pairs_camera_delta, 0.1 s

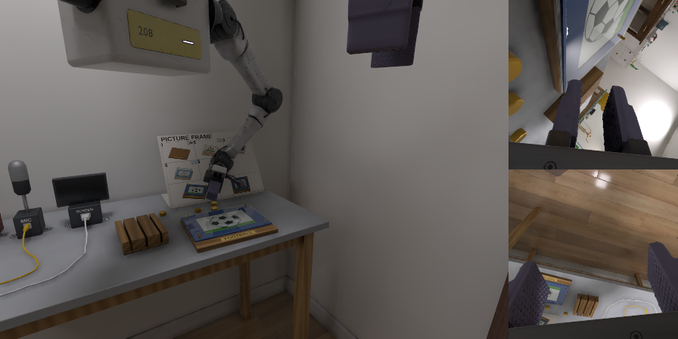R 114 -107 230, 0 97 25, -53 21 -82, 94. L -150 88 959, -11 68 -73, 27 -68 -68, 24. Base. Camera 398, 0 -97 -25

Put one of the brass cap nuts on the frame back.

R: position x=+0 y=+0 z=+0 | L: position x=-2 y=-11 z=+6 rotation rx=+6.5 ry=-9.6 rz=+2.2
